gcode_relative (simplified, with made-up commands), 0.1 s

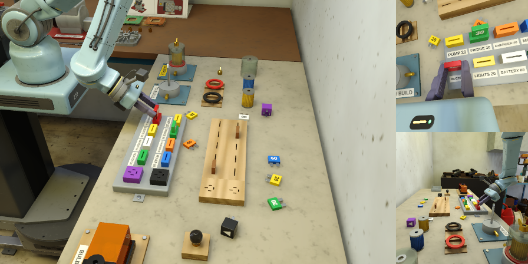R 470 -184 62, 77 1 -63, 2 -100 0, 27. Camera 709 -975 620, -11 79 -61, 99 14 0

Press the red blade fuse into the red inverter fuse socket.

G91 G1 X0.0 Y0.0 Z0.0 A0.0 B0.0 C0.0 S0.0
